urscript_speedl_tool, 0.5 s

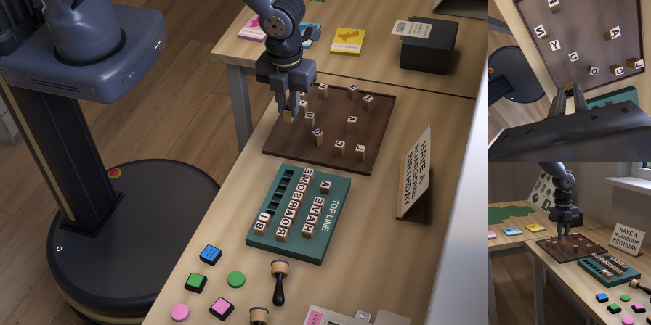R 14 779 900, 1 100 1, 89 0 -45, 17. Base. Camera 869, -7 72 69, 99 10 0

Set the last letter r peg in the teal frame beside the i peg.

speedl(in_tool([-0.263, 0.063, -0.002, -0.01, -0.01, -0.08]), a=5)
rq_move(255)
set_base([0.000, 0.000, 0.000])
